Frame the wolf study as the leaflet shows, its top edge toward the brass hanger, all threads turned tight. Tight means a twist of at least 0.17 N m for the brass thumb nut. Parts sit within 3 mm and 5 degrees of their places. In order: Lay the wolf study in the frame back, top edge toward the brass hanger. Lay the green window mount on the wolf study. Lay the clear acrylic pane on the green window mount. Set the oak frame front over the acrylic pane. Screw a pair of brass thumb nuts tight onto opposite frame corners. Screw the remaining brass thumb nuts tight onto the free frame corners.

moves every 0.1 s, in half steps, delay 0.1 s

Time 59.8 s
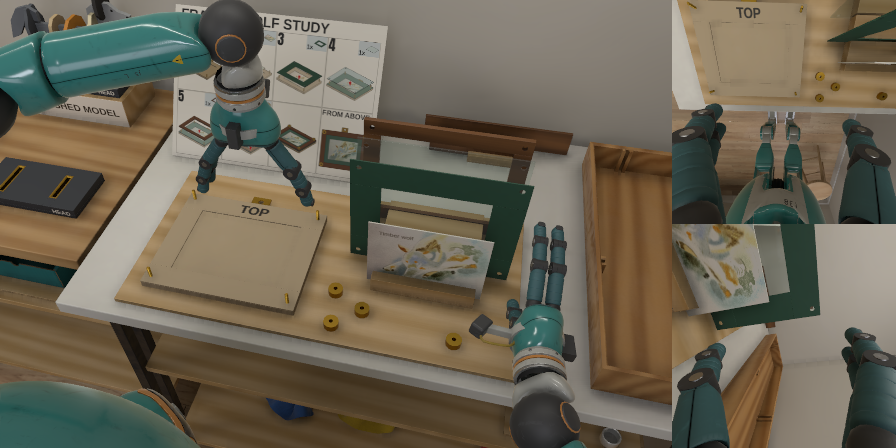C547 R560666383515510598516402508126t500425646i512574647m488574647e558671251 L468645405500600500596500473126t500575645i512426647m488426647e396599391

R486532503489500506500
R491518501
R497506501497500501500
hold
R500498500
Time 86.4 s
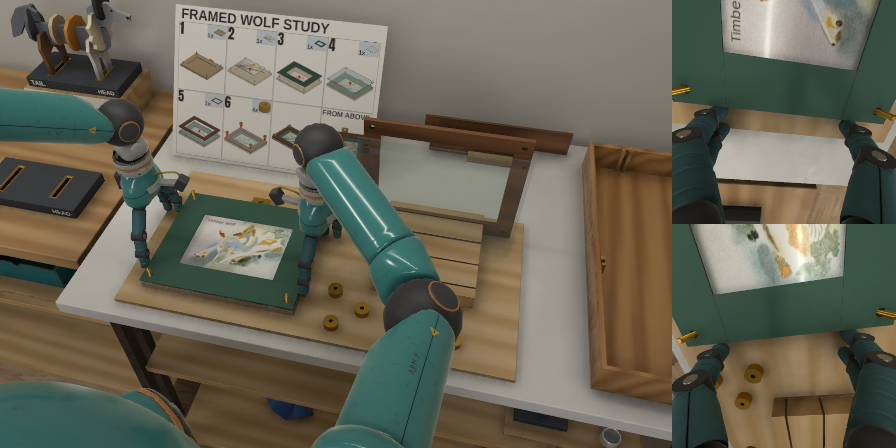C547 R487699420495600498531503595124t500429646i512569647m488570647e522652355 L416701438505600496484497401124t500571645i512431647m488430647e366609393

R509456499503500499500t500501500 L493454501502500501500e489470491
R503442499504500500500i500499500 L497440501t500499500e486466487
R499446502 L499444502503500499500e489468489
R499462502502500501500e509472504 L502460501503500499500
R499480502i500500499e510480502 L500480500
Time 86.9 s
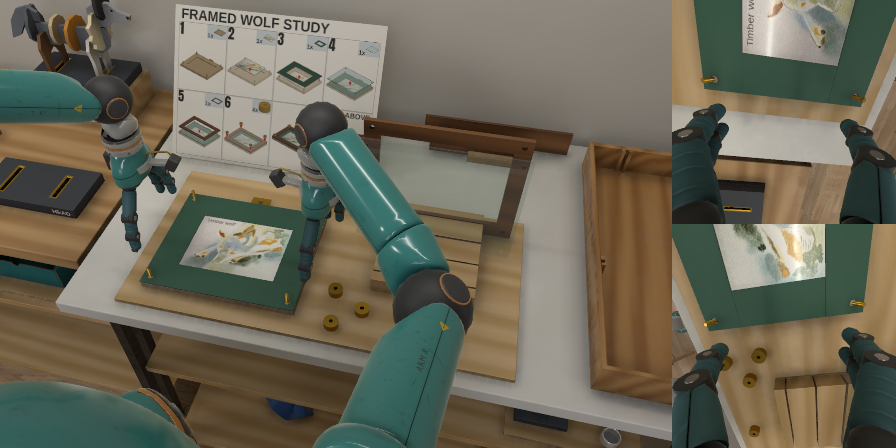C547 R488687420495600501531501595125t500428646i512570647m488570647e524648355 L415689438505600498484499401126t500572645i512429647m488429647e363601391

L500492500
hold
hold
R505498498505500498500t500502500i500499500 L503498499504500500500t500497500i500503500m500503500
R509496495510500498500t500506502i500495502m500495502 L503494497512500498500t500493502i500505501m500505501
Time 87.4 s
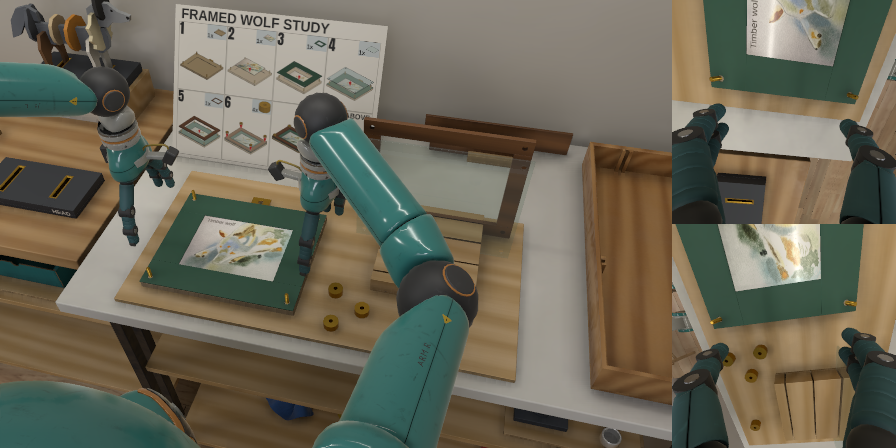C547 R488685420495600501531501595125t500428646i512570646m488570647e525645356 L415686438505600498484499401126t500572645i512429647m488429647e362600390

R515492491517500496500t500502500i500498500m500498500 L508490492519500497500t500498500i500502500m500502500
R518490488524500495500t500507502i500494502m500494502 L511486489524500495500t500493502i500505501m500505501
R524488484532500492500t500514502i500489502m500489502 L514484487529500493500t500484503i500512503m500512503
R529486482534500491500t500501500i500499500m500499500 L519482486534500491500t500498500i500501500m500502500
R538484483536500492500t500493498i500505498m500504498 L529480484537500490500t500507498i500495498m500495498
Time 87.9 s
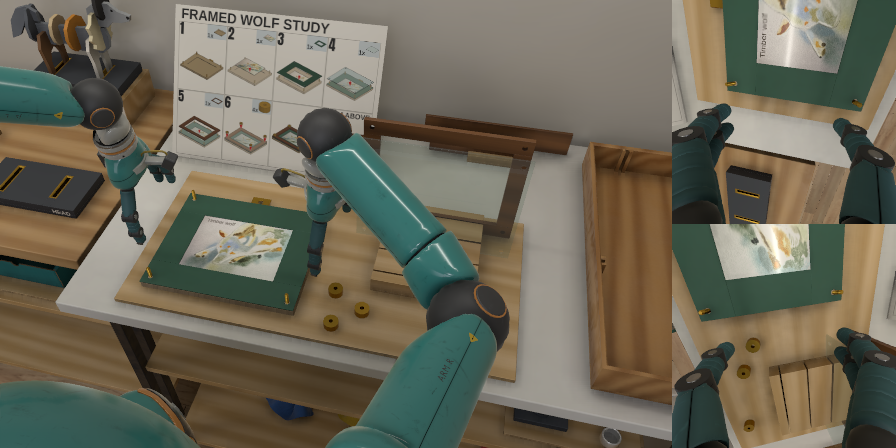C547 R492683418500598520531481593109t500438648i512563648m488564649e535649349 L417683436509598517484518403108t500562648i512437648m488437648e358594387

R546484483536498492500i500507498 L539480484537500490500t500511497e493484491
R559486484536498492500 L552482485536500492500
R570484484536500492500 L563484485536500492500
R576486485534500491500 L574484486537500490500
R581484484537500490500 L577484487537500490500
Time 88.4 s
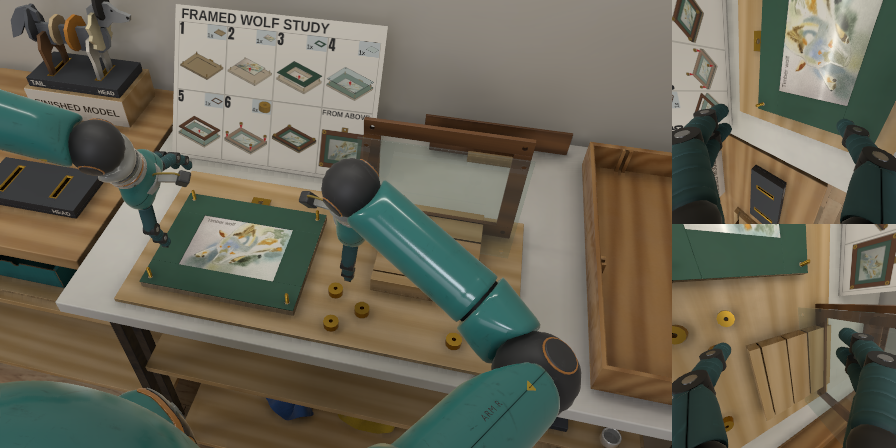C547 R506678414507585552528449581119t500431646i512567647m488567647e553652333 L429678433517586549487551415119t500568645i512432647m488432646e359589385

R581484484537500490500 L577484487537500490500
R581484484537500490500 L577484487539500490500
R582488487536500492500e544492406 L579486488539500490500e581524519
R582490487536500492500e538490405 L581488489537500490500e590526514
R585496489537500490500 L582494491537500490500e598532509
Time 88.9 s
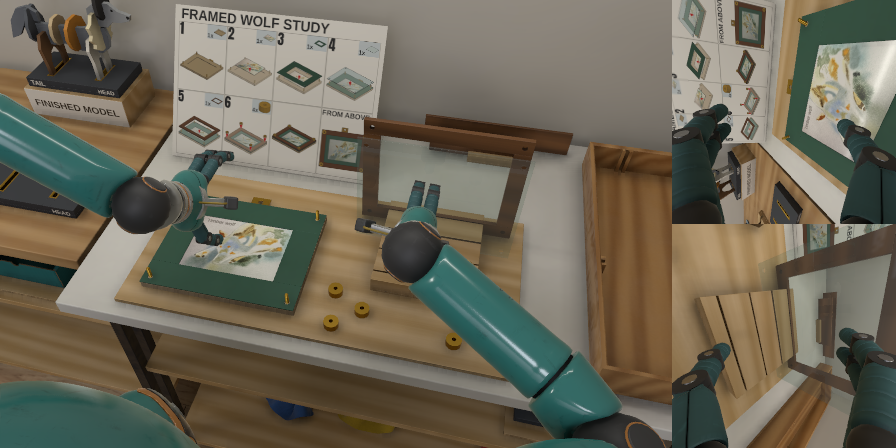C547 R528673411513562577522422559120t500431646i512567647m488568647e567652309 L450674430523562575492578438120t500569645i512432646m488432646e376594391

R588502492537500490500 L583502494537500490500e608538502
R590510497537500490500 L586510497537500490500e608546496
R591516500537500490500 L589514501538500492500
R591518500537500490500 L588518503538500492500
R590522499536500492500 L586520502536500492500e601566471
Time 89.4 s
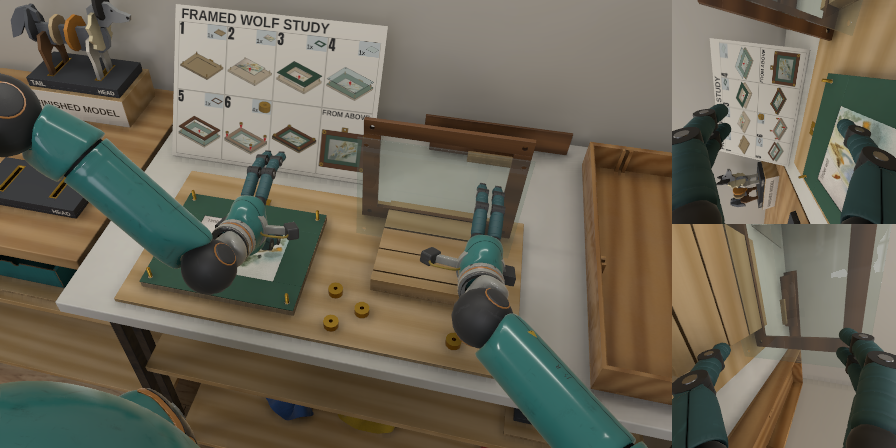C547 R552673410517531594514405528120t500431646i512568647m488568647e571655286 L473673429527531591500595468120t500569645i512432646m488432646e404606391

R581520500534500493500 L577516502532500492500e600546458
R569516501527500492500 L566514502527502492500e586540456
R549510501520500493500 L549508501522502494500e559532464
R530508500512500497500 L530508500512500497500e536524476
R513504499507500499500 Le516508487
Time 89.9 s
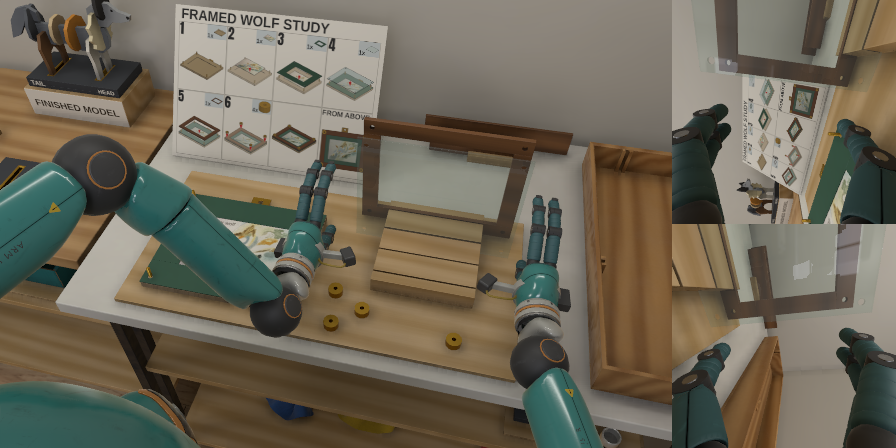C547 R572677411518503598508400502120t500431646i512568647m488568647e561675278 L493677430529503596507600495120t500569645i512432646m488432646e428619381

L503502499502500501500
hold
hold
hold
hold
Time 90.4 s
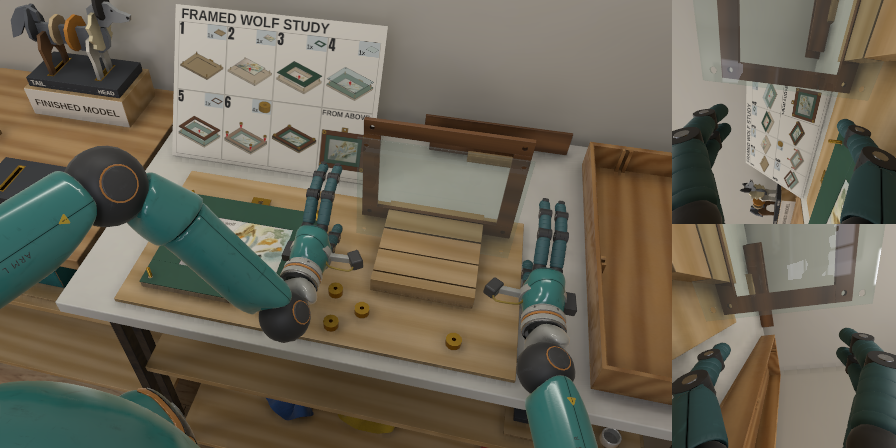C547 R574677410518500598507400499120t500431646i512568647m488568647e559678278 L494677430529500596507600498120t500569645i512432646m488432646e430621379

R501496513 L505500513
R501494529 L511502526
R501494544 L516506539
R499494549 L521506544
R492496538 L522502531
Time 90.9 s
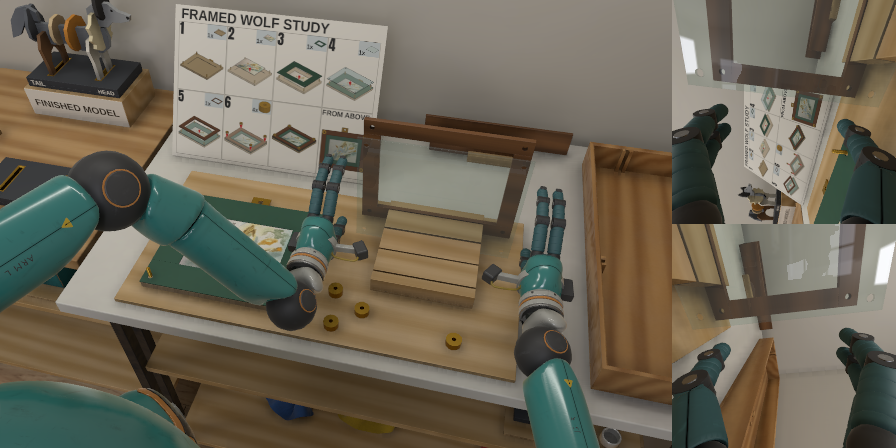C547 R574676417518500598507400499120t500431646i512568647m488568647e559677283 L497678436528500596507600498120t500569645i512432646m488432646e430623379

R487498521 L521502511
R483498508 L520502500
R482498506 L519500497
R482500506 L517498496
R481500505 L516498494
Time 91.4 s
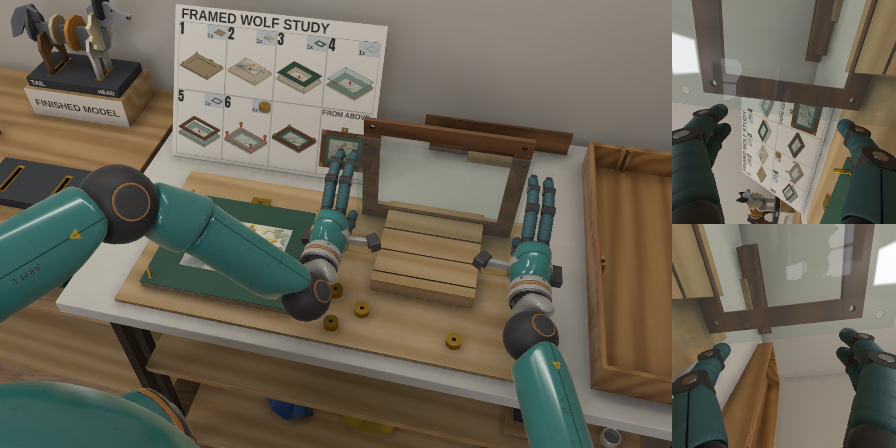C547 R572676422519500598508400499120t500431646i512568647m488568647e558678289 L501678439528500596507600498120t500569645i512432646m488432646e432626378

L517498492i500501500
hold
Rt500500499
hold
R481498505 Li500501501
R481492505 L515492491
R481484505 L515484491t500500501
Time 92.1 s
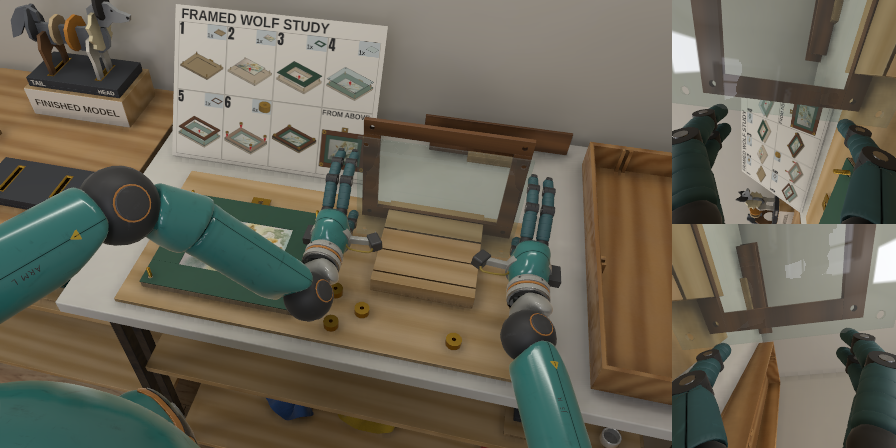C547 R571676422520500598508400499120t500431645i512568646m488568647e558678289 L502678439527500596508600498120t500569645i512432646m488432646e433627377

R479470504 L514470493
R475460502499496497500 L510462491497504501500
R462456501494496499500 L498458488492504503500
R449460498488496502500 L485462485487502505500
R431472493481496505500t500499500e542422509 L466474477480504507500
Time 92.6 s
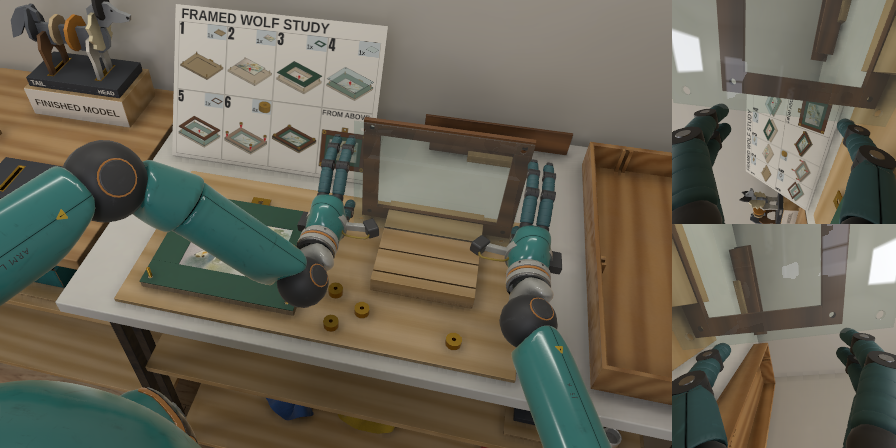C547 R569668422520504598509400502120t500431645i512568646m488568647e563671289 L499671439527504596507600494120t500569646i512432647m488432646e430619379

R415482490473496506500t500499501e538418518 L452484475473504508500
R404490490468496508500 L439490474466504509500
R397494491466494509500 L435494474463504510500t500500499
R397500493463494510500 L433498478463504510500i500501500
R397504497463496510500t500501500 L432502482464504508500
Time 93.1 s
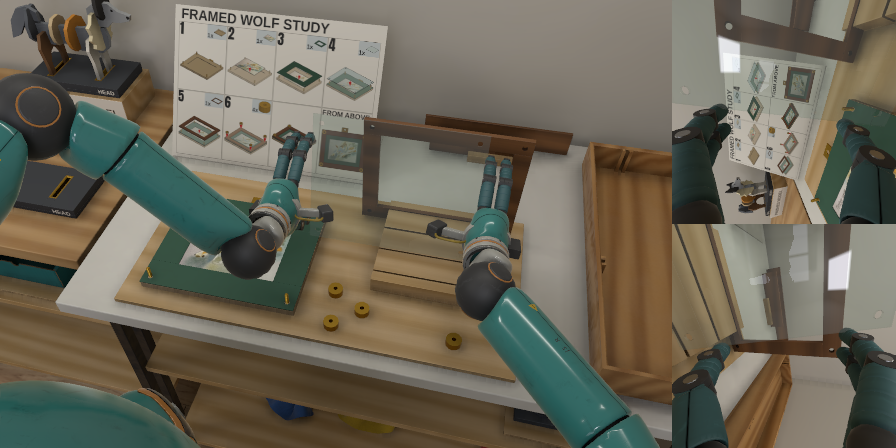C547 R550666418520532593515406529120t500430646i512567647m488568647e571653295 L480669435526532591500594467120t500568646i512431647m488432646e414601386

R394506505465496511500 L431504488464504508500
R392508508465494511500 L432506495461504510500
R391506510464494513500e466492594 L433506500461504510500
R392508513464496513500e458492598 L433506500462504508500
R392510513465496511500 L434508498462504508500
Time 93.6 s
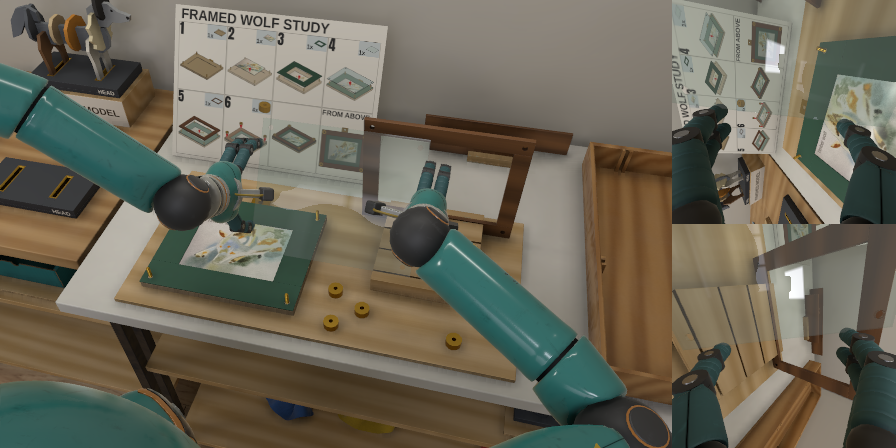C547 R528670418516563576523422559120t500431646i512568647m488568647e566649314 L458672435522562575493578438119t500568645i512431646m488432646e390589388

R392510513465496511500t500500499 L435508499462504508500i500502500
R397514513466496514500 L440510498462504508500t500502499e440490492
R400516510466496514500 L444514498462504508500t500502500e441500495
R405520509466496514500 L449518498463504506500i500502501
R409524509464498513500 L453524497463504506500
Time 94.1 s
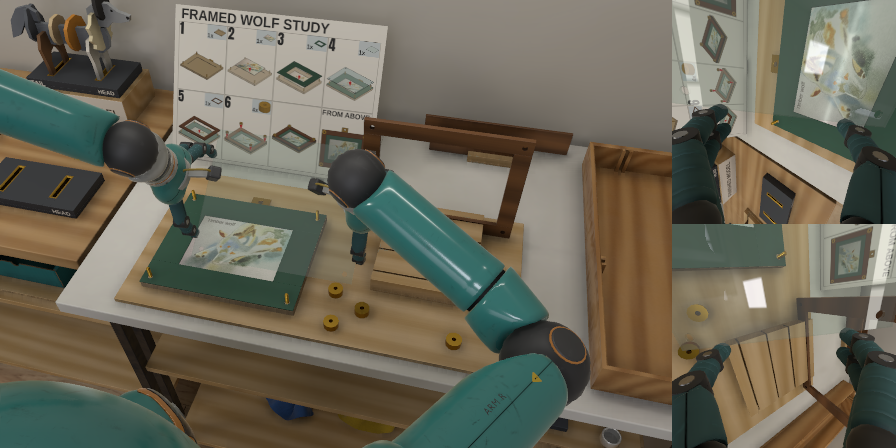C547 R507675420510585551527448581119t500431645i512568647m488568647e552648336 L436677436515585550488552415120t500569645i512432646m488432646e371585386

R414524509466498514500 L459522500463504506500i500502501
R415528510466498514500 L461526501463502506500
R423532508466498514500 L466530498463502506500
R430534507466498514500t500499500 L475532498464502504500
R446534505470500513500t500499501 L487530499466502503500
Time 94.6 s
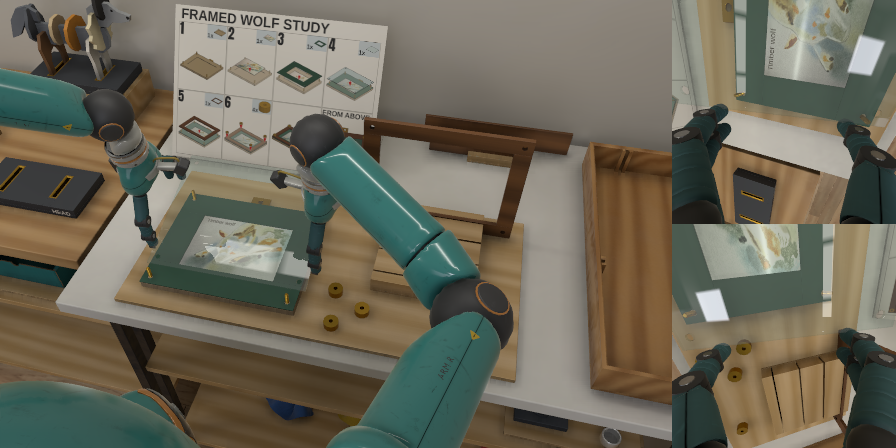C547 R490684421502598520530480593119t500432645i512568646m488568647e535647350 L420686437508598519485520403120t500569646i512432647m488432646e362593388

R457530504476500511500 L499528497471502503500i500502501
R471524503481498509500 L510522496480500502500
R477514503488498508500 L518514494487500499500t500501499
R480506502t500498499 L520504493493500497500
Lt500501499
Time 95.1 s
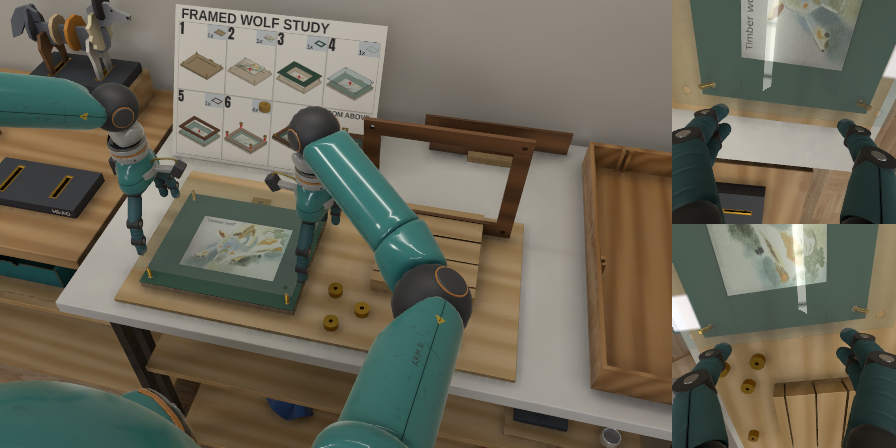C547 R486691421497600500531501595119t500432646i512569646m488568647e524647356 L416693438504600500484501401120t500569645i512432647m488432646e365602391

Li500502500
hold
Ri500499501 L520496493
R480500502t500498499 L520500493
R480504502 L520504493
R480510500501500503500i500498500 L522508494t500501500
R482512501 L522510494i500501500
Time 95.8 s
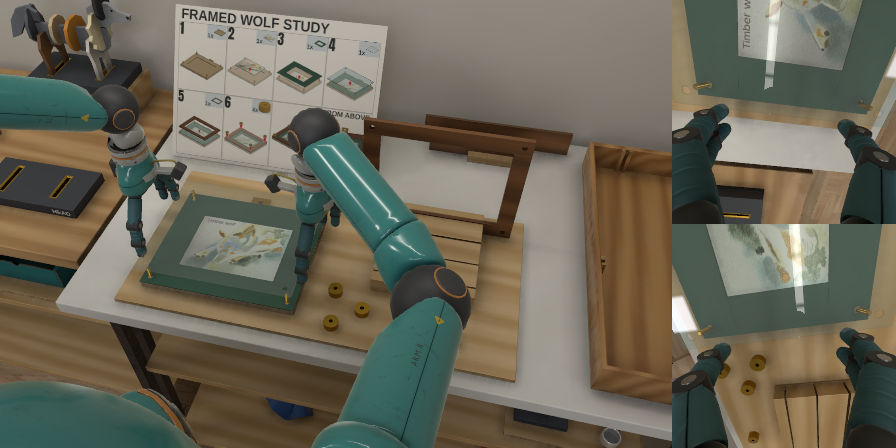C547 R486692421496600500531501595120t500431646i512568647m488568647e524648356 L416694437504600499484500401120t500569645i512433647m488432646e365603392

R482514501 L520512493
R481516503 L518514493
R484516502 L515514496
R489514500 L510512498
R494512499 L507510499499500497500i500500501
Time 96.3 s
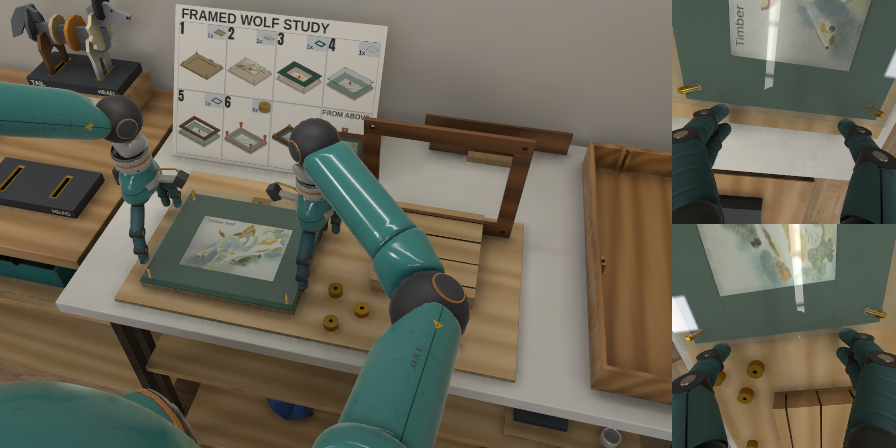C547 R486697420497600500531501595120t500431645i512568647m488568647e523650355 L416698437504600499484500401120t500570645i512433646m488432646e365606393

R496510500i500499500 L505508498
R497506501 L505504498
Lt500500501
L505500498
Rt500499500 Lt500499500
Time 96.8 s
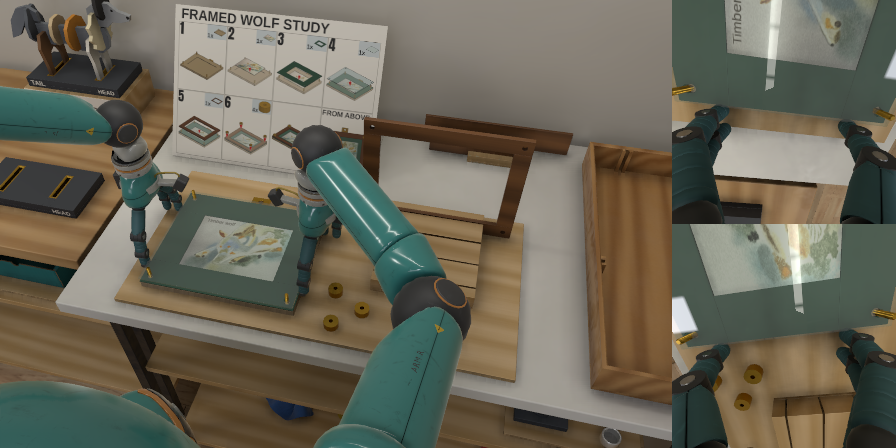C547 R487699420496600501531501595120t500430645i512567647m488568647e524651355 L416700437505600499484500401121t500570645i512433647m488432646e365607393

Rt500496500i500503500m500503500 Lt500502500i500497500m500498501
R498498499 L501498498i500496499m500498500
R503496499i500503500 L498496499
R507488499i500503500 L494486499i500497499
R510476498 L491474501t500501499m500499500e494478493
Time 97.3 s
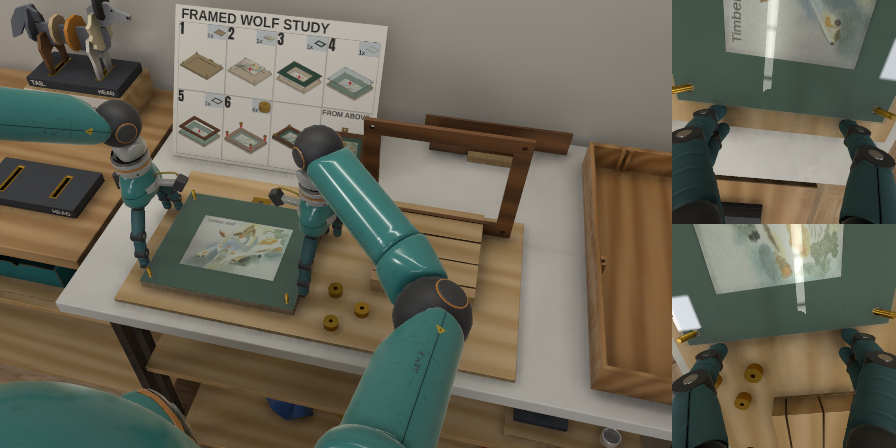C547 R487698420495600501531501595126t500427645i512570647m488571647e524651354 L416700438505600499483500401125t500572646i512429647m488430647e365607393

R507458499t500501500i500500501 L493456501i500499500
R502446501t500502500i500499500e508468506 L497446501i500501500
R497450501 L500448500t500499500
R497464501500500500500 L501460498
R498482499 L501478498
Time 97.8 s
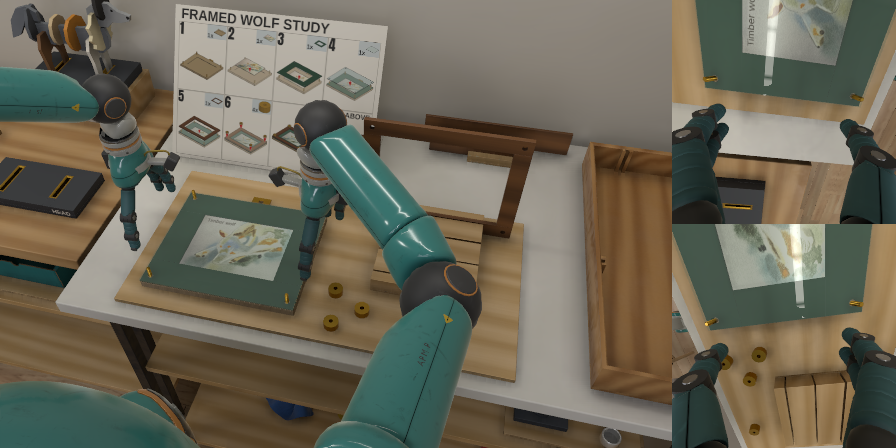C547 R488687420495600501531501595125t500428645i512571647m488571647e526645355 L415688438505600499484500401125t500572645i512429647m488429646e363601391

L500494500
R502500501
hold
R500498500502500501500t500502500i500497500m500497500 L500500500t500498500m500501500
R503498499504500500500t500506502i500496501m500495501 L503498499504500500500t500494502i500505501m500505501
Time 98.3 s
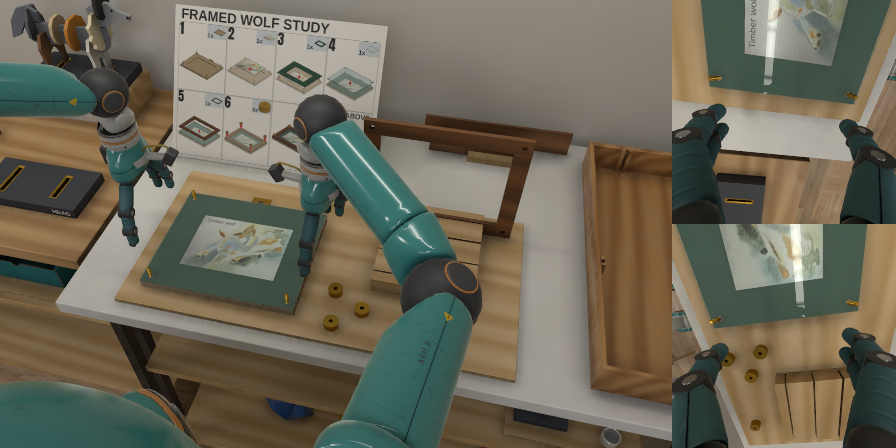C547 R488685420495600501531501595125t500429645i512571647m488571647e526644356 L415687438505600499484499401125t500571645i512430647m488429646e362600390

R508496497510500498500t500502500i500498500m500498500 L505494498510500498500t500498500i500503500m500503500
R513492495517500496500t500507502i500495501m500495501 L508490497517500496500t500493502i500506502m500506502
R519488491524500495500t500499499i500500499m500501499 L511486494524500495500t500502500i500499500m500499500
R526486489530500491500 L517482492532500492500t500502499
R531484489534500491500m500503499 L521480492536500492500i500498499m500498499
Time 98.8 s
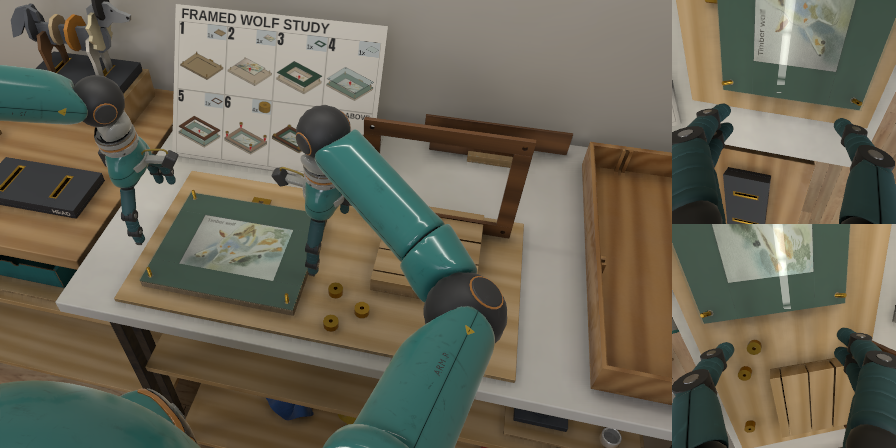C547 R491683419498599516531485594115t500434646i512566647m488566647e533646352 L417684437508599514484515402116t500567647i512433648m488433648e360596388

R539484490536500492500m500501500 L529480493536500492500
R551484493536500492500t500499500i500501500 L541482496536500492500e501480492
R564484499536500492500 L556482500537500490500e516494503
R575484504537500490500 L570482504537500490500
R581486504537500490500 L577484507537500490500
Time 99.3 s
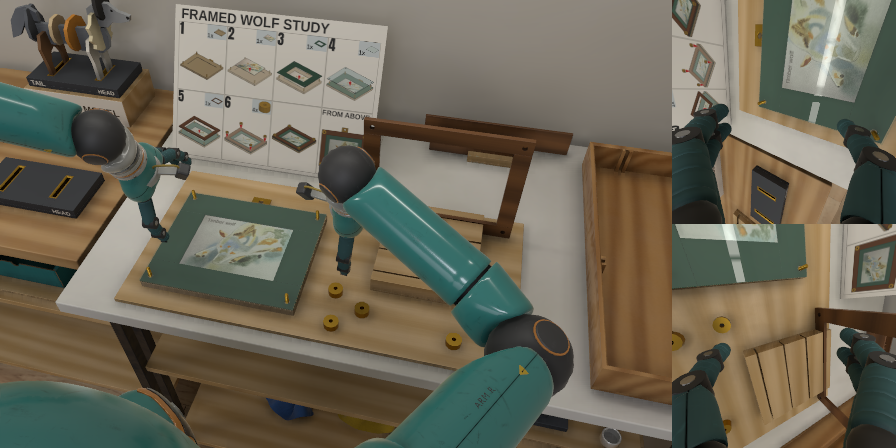C547 R505679418506587549528452583120t500431645i512568646m488568647e549649339 L428679437516587546487548413119t500569645i512432647m488432647e359589385

R585486504536500492500 L581484509536500492500
R586484506536498492500 L584484507537500490500
R586484506537498490500 L584484507539500490500
R586486506537500490500 L584486507539500490500e575528517
R587490505537500490500 L584488507537500490500e581530513
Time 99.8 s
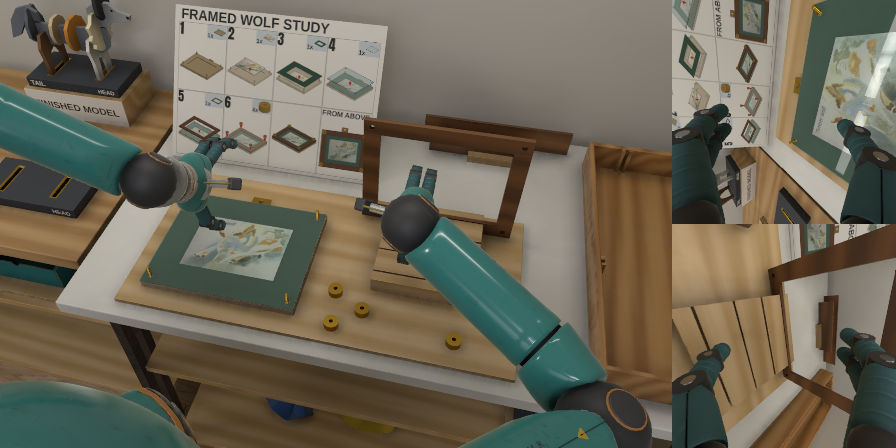C547 R528674420513565575522424561120t500431645i512568646m488568647e563650319 L450674439522565572492575435119t500569645i512432647m488432647e374594390

R590498503537500490500 L585494506537500490500e585538510
R590502503537500490500 L586500506539500490500e594540503
R592510502536500492500 L587510505539500490500e601552497
R592514502536500492500 L588514503537500490500
R591520502537500490500 L588520503536500492500
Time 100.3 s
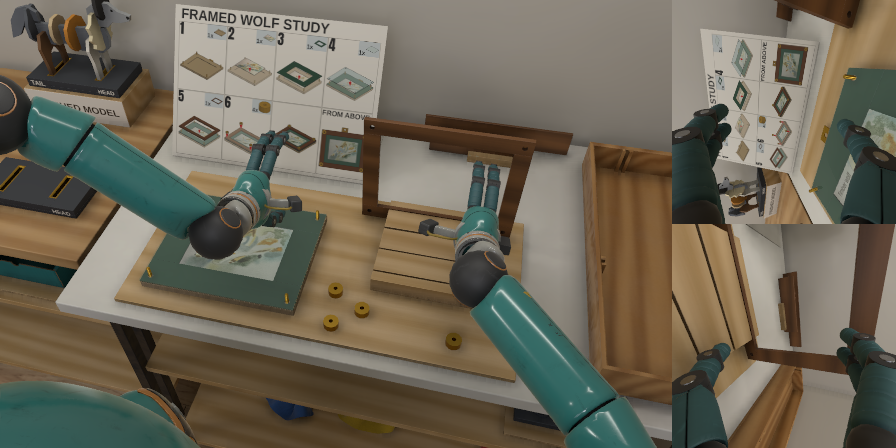C547 R552673422517535592515407532120t500431645i512568646m488568647e569654300 L474673441527534590499594465119t500569645i512432647m488432647e398604392

R589520501537500490500 L586518502536500492500e601568471
R581518500534500493500 L578516501534502493500e600552458
R568516499529500493500 L567512500529502493500e587544454
R548512501520500493500 L549508503519500495500e561536463
R530512502512500497500 L530508502512500497500e536528476
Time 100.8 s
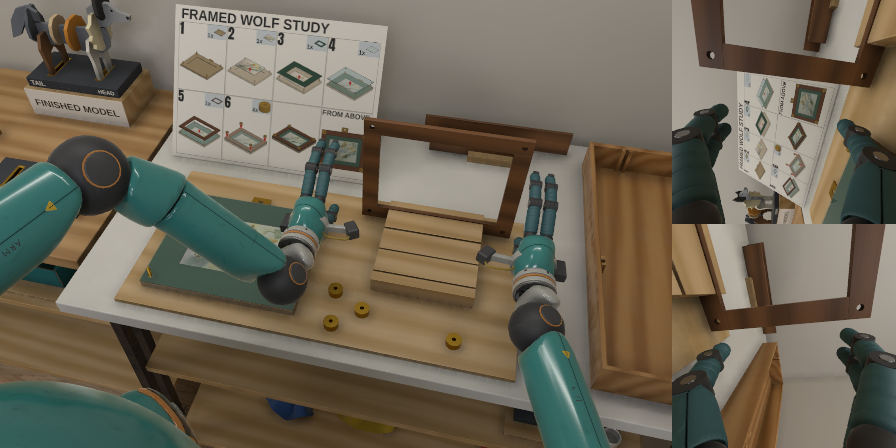C547 R574677423518504598509400503120t500431645i512568646m488568647e562672290 L495677442529504596506600494119t500569645i512432647m488432647e424620384

R514500502 L513502501
R504502500
L500500500
hold
R499500502 L501500503
R499498513 L505500513
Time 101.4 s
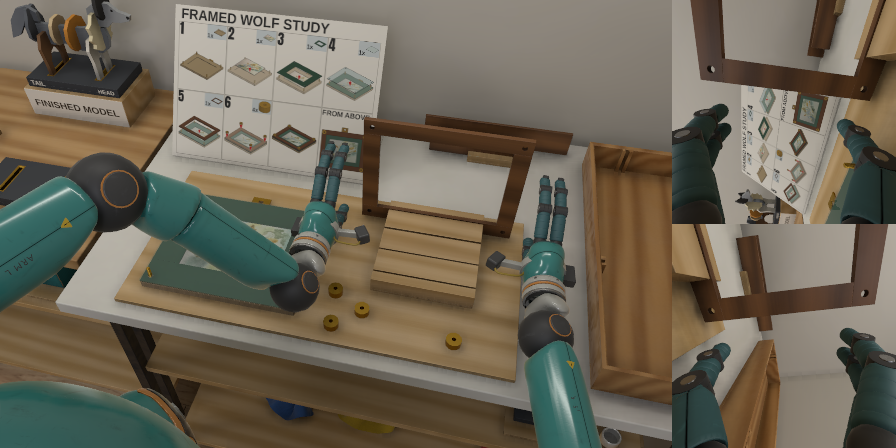C547 R577677423518500598507400499120t500431645i512568646m488568647e558678290 L497677442529500596507600498119t500569645i512432647m488432647e429624380

R502496527 L510502524
R502492542 L515504537
R499492549 L521504544
R494494539 L521502533
R489496521 L521500513
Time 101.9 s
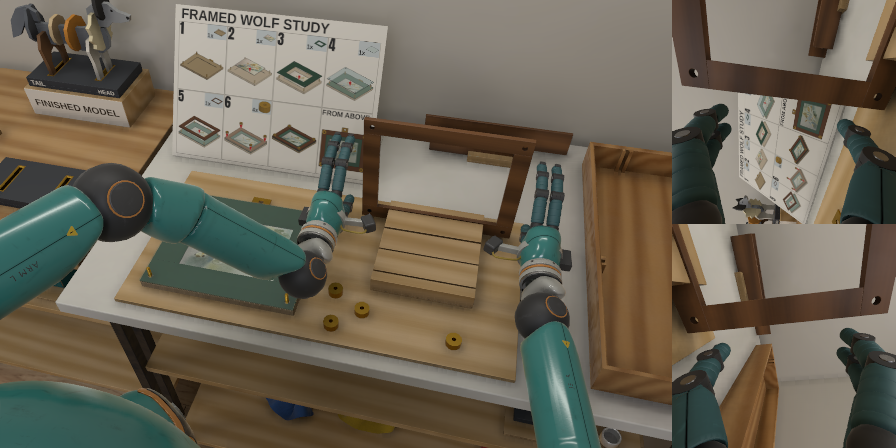C547 R577676431518500598507400499120t500431645i512568646m488568647e557676299 L501678450528500596507600498119t500569645i512432647m488432647e430628379

R483498510 L520500500
R481498505 L519500495
R483500504 L515500496
R482500506 L516500494
Ri500498501 L516500494
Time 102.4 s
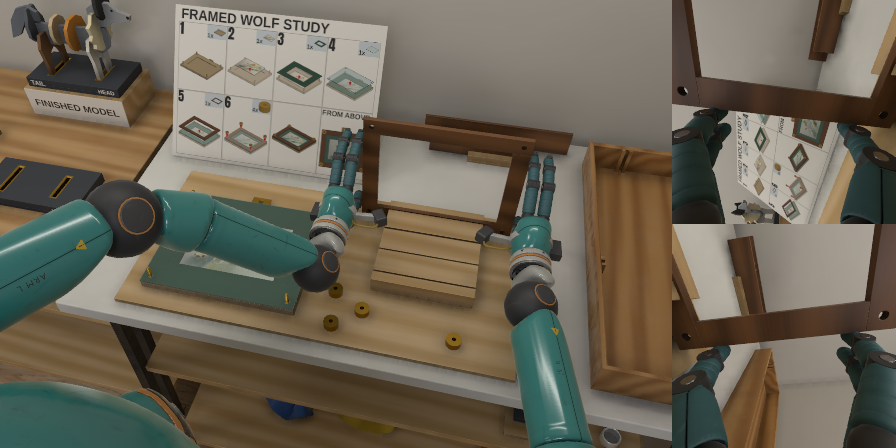C547 R575675434520501598508400499120t500431645i512569646m488568647e556677302 L504678452528500596508600498120t500569645i512432647m488432647e433632377

hold
hold
R482492506 L516492494t500501500i500501500
R481484505i500497501 L516484494
R481470505 L515472491
R474460504499496497500 L511462489499502502500
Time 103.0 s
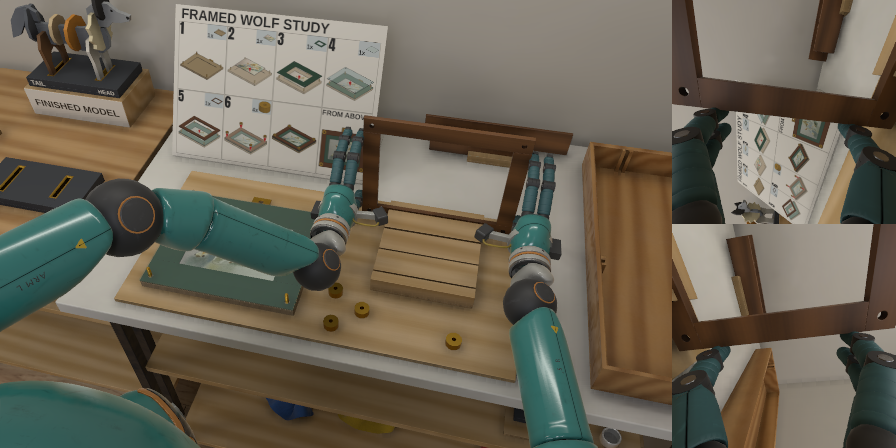C547 R575674434520501598509400499121t500430645i512568647m488568647e557676302 L504677452527501596508600497120t500570645i512433647m488432647e433631377

R462458501494496499500e532452501 L500460489494502504500t500499501
R448462500488496502500e539438501 L485464485487504505500i500499500
R431472494481496505500 L466474477480504507500
R415482490473496506500 L451484473473504508500
R403492487468496508500 L441492470467504510500
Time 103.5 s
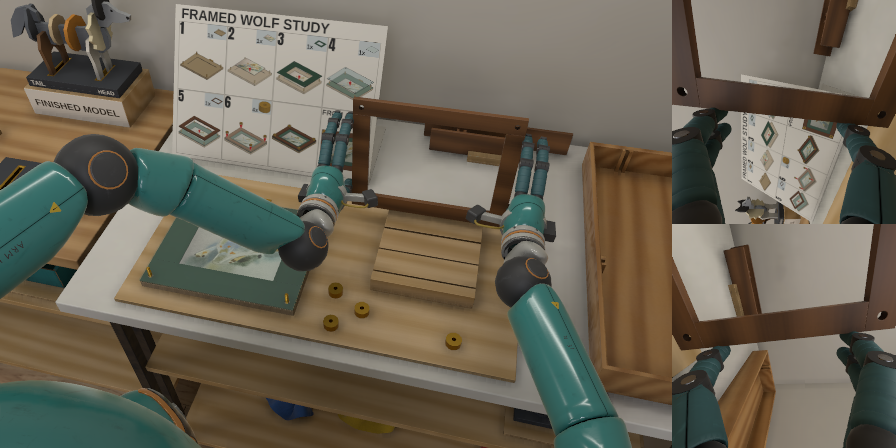C547 R568666433521510597511401508120t500431645i512568647m488568647e565663301 L498669451527510596506599488120t500568646i512431646m488432647e426616382

R397498487466494509500i500498500 L435498470463504510500
R393502485464494508500 L431502468463504510500e429428513
R392504484463494510500t500501501 L428502469463504510500e427434508
R389504485463496510500 L428504469461504510500t500502499i500501501e422438504
R386508486465496511500 L426506470462504508500
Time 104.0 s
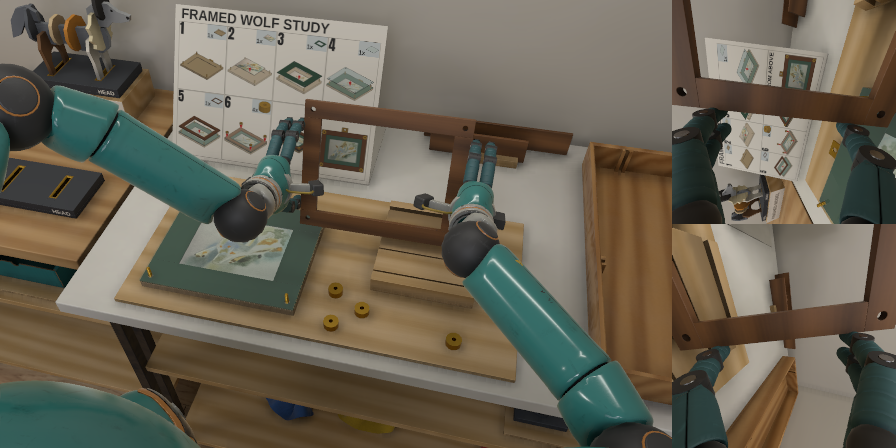C547 R546667428518542589518410539120t500430645i512567647m488568647e568649309 L476670445525541588498591458119t500568646i512431646m488432647e406597388

R384510486465494511500e472486571 L425508472464504508500i500502501
R384508486465494511500e464486574 L427506473461504510500i500502500
R384508486464496513500t500502500e456492577 L427506471461504510500t500502499
R386512486464496513500i500499501e449496578 L429508472462504508500i500502500e426476490
R391516491464496513500 L434514476460504507500e424496496
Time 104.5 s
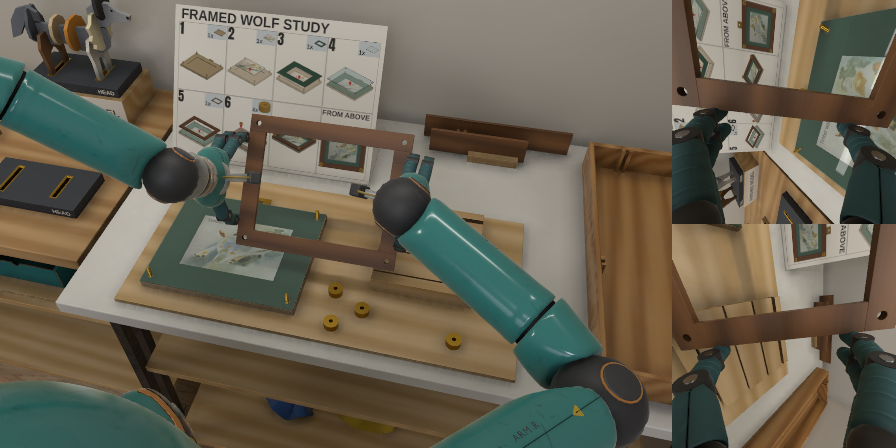C547 R522671423514570570524429566120t500431646i512568646m488568647e561645326 L452673439520570569492571430120t500569646i512432647m488432647e384585387

R396516495466496514500t500501500 L440516483460504507500e429508498
R402520500466498514500 L446520488462504508500e445520502
R410524503466498514500i500498500 L454522491463504506500t500502499
R413526506466498514500 L457524495463504506500
R414530507466498514500 L460528498463502506500
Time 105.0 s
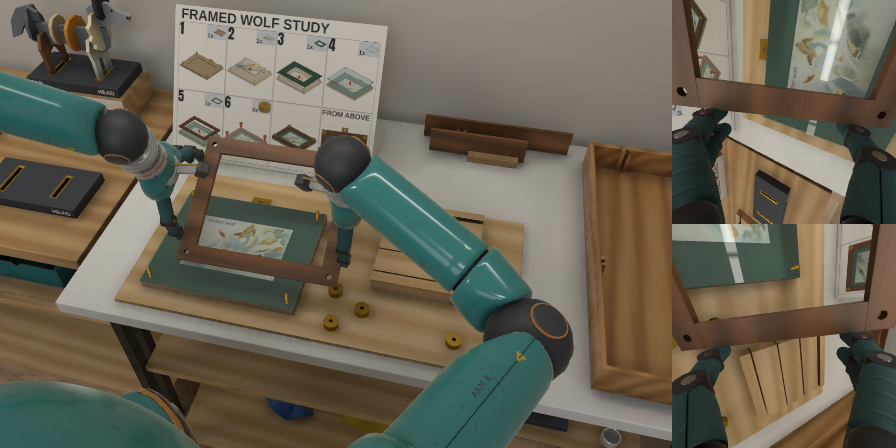C547 R501677420507590542529458586120t500431645i512568647m488568647e547644343 L431679437513590541487543411119t500569645i512432646m488432647e365588387

R423532508466498514500 L466530498461502505500i500502501
R431534508466498514500 L475530498461502505500t500503500
R446534505471500512500 L488530497466502503500
R457530504476500510500 L500530496472500503500
R469524502483498510500t500500499 L511522494480500502500t500502499
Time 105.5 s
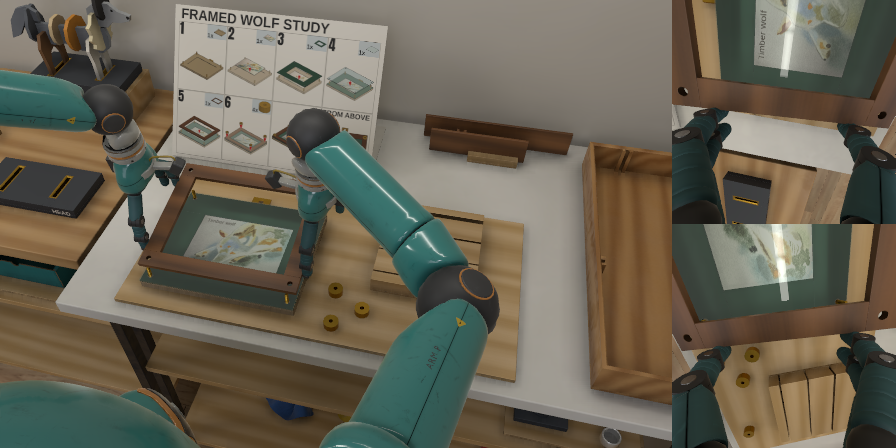C547 R488687421499599511531490594119t500431646i512568646m488568647e530645354 L418689438506599510484511402120t500569646i512432647m488432647e362598390

R477516503490498509500t500499500 L518514494485500500500
R480506502t500499500i500497501 L520506493
R480500502501500503500
hold
hold
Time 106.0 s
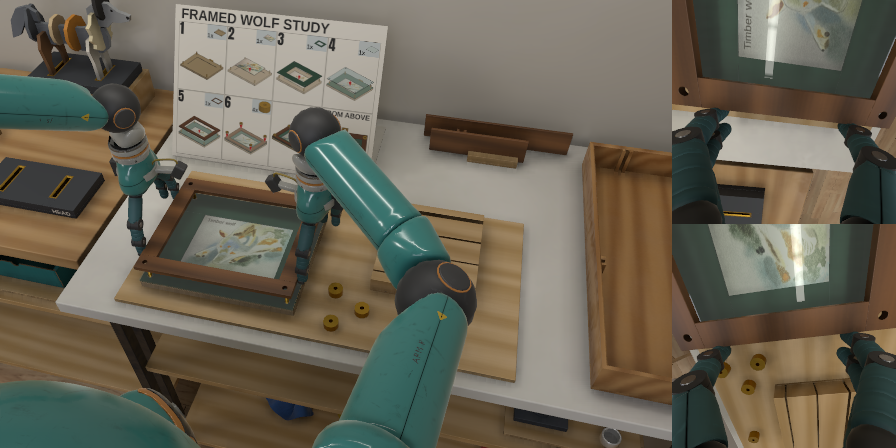C547 R486691420496600500532501595120t500431645i512568646m488568647e525645356 L416693438504600500484500401120t500570645i512433647m488432647e365603392

R481500503 L520498493
R481502503 L522502494497500497500
R483506504i500497501 L522504494t500501500
R481510505500498504500 L522506494i500500499
R481512505 L520510493
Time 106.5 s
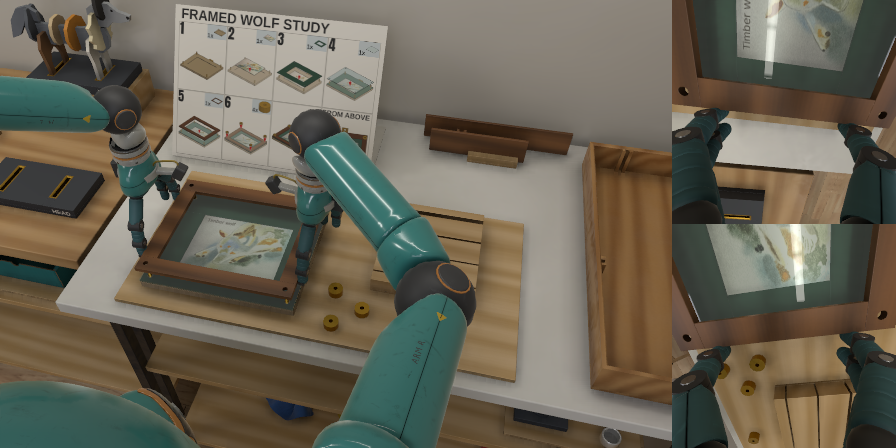C547 R487693420497600500532501595120t500431645i512568647m488568647e525646356 L417694438504600499484500401120t500570645i512433647m488432647e365604392

R481514503 L518512494
R485514500t500499500 L515512496499500497500
R489512500 L512510497t500501499i500500501
R494510499 L508508497
R496508500 L504506500
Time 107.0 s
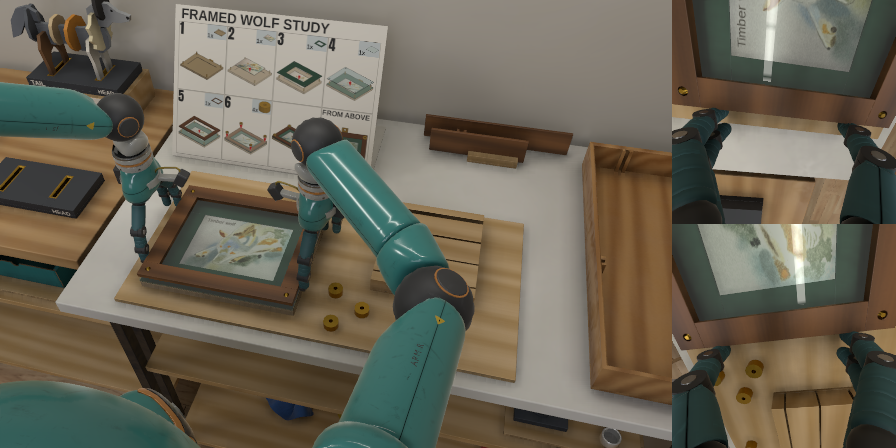C547 R487696421496600500531501595120t500431646i512568647m488568647e524648355 L416698438504600498484499401120t500570646i512433646m488432647e366607393

R496504500
L503504497t500499500i500499500
hold
Lt500498501
Rt500498500i500501500m500503500 Lt500501501i500496500m500497500
R498498499i500502500 L498502499
R503492499t500498500i500502500m500502500 L494496499t500501501i500496499m500498500
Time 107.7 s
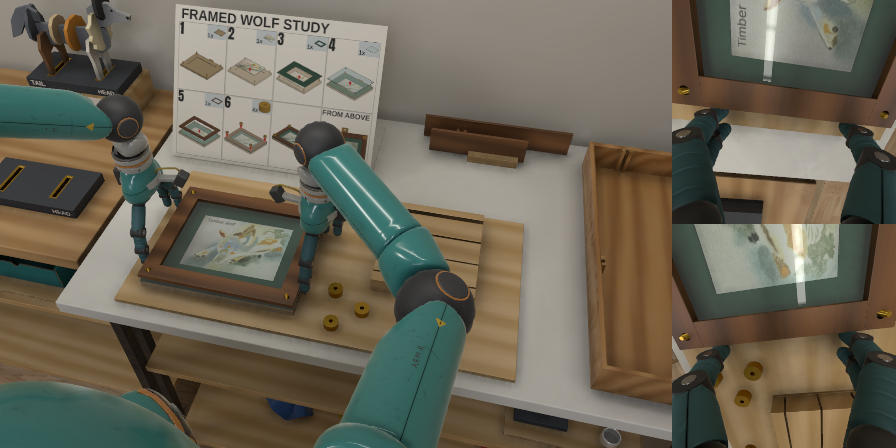C547 R487698421495600500531502595121t500430646i512567647m488569647e525648355 L417698438505600498484499401122t500571645i512432647m488431647e365607393

R507470499t500498500i500502500 L493472501
R508450497t500499500 L491450501e489466489
R503446497503500499500i500501500 L494444498i500501500
R499454497t500501500 L497454497
R498472499 L500472500
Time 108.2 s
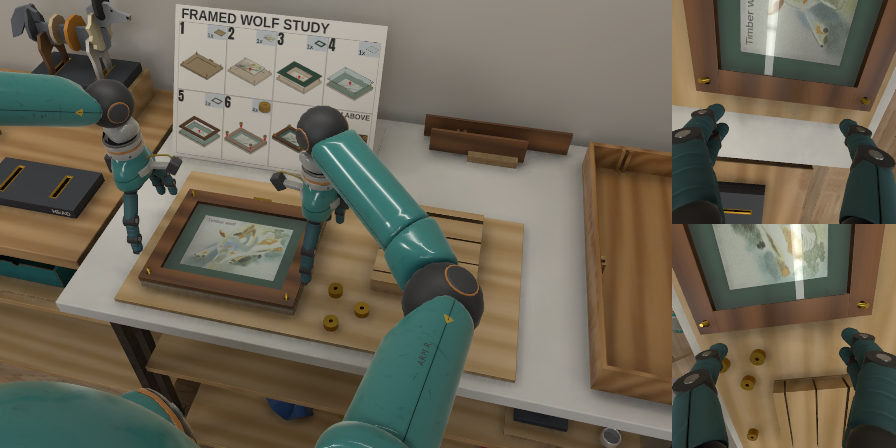C547 R488689420495600501531500595126t500427645i512570647m488571646e527645355 L415690438505600499484499401126t500572646i512428646m488429647e363602391

hold
L500500500
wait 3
Lt500502500i500499500m500499500
Lt500503500i500497500m500498500
Lm500497500
hold
